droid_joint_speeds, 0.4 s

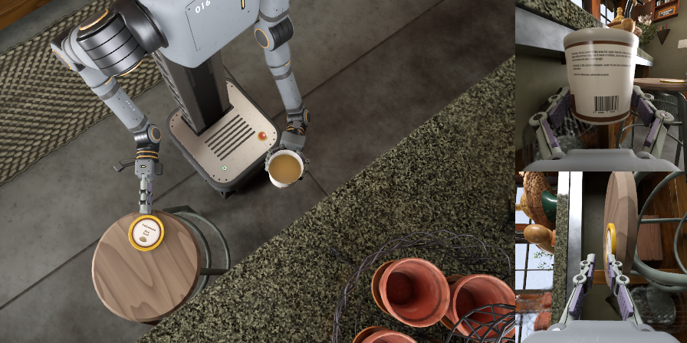R joints -52 11 89 -121 -59 63, 209 -425 744, 77 -64 -5, -4 3 -100, 20. L joints 1 -7 38 122 -80 30, 407 -37 743, 51 -80 31, -84 -54 0, 94. Torso joints 711. Camera 558 -281 1848, -18 16 -97, 66 75 0

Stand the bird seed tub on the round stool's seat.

[-0.11, -0.02, 0.17, -0.05, 0.08, -0.15, 0.81, 0.00, 0.00, 0.00, 0.00, 0.00, 0.00, 0.20, 0.000]
